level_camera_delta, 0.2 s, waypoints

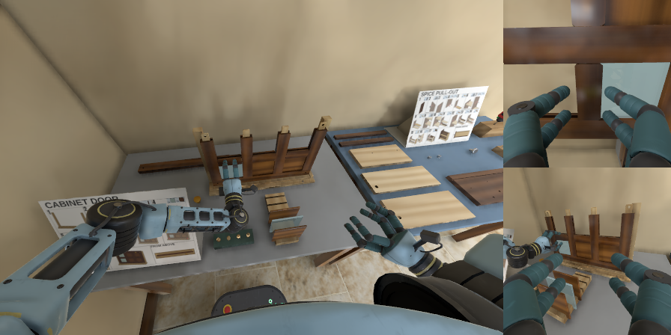R 300 444 192, -58 9 81, 82 7 57, 60, tips 19 -38 131, 19 38 131, -19 38 131, -19 -38 131. L -86 519 432, -15 -2 99, -3 100 1, 43, tips 18 30 131, 19 -29 131, -19 -30 131, -19 29 131. Base. Camera 1463, 0 77 64, 100 0 0

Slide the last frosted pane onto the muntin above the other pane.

R500500500500500500501t500499501i500500500m500501500r500499500 L501500494500500499486t500493499i500510498m500511498r500490498 B500500500
